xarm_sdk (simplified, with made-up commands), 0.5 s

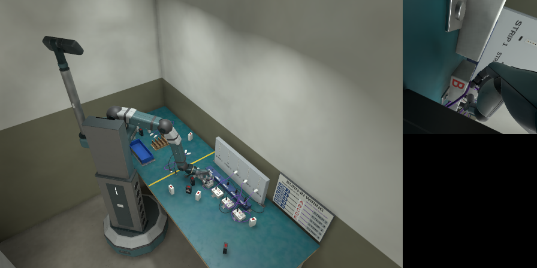R 5 -661 36, -61 -69 -40, 74 -67 4, 2, tips 12 35 106, 18 59 109, 6 45 62. Base. Camera -1308 -837 1617, 75 14 -65, 20 -98 1
arm.set_servo_cartesian([5.3, -661.0, 36.1, 174.1, 66.5, 42.3])
arm.set_gripper_position(14)
arm.move_thumb(11.8, 35.4, 105.6)
arm.move_index(18.1, 58.8, 108.7)
arm.move_middle(6.2, 45.3, 62.2)
base.move(0.0, 0.0, 0.0)

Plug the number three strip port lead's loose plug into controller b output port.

arm.set_servo_cartesian([6.6, -658.3, 34.7, 175.6, 66.3, 43.9])
arm.set_gripper_position(0)
arm.move_thumb(21.0, 62.2, 86.9)
arm.move_index(24.3, 31.2, 86.9)
arm.move_middle(6.3, 45.3, 62.3)
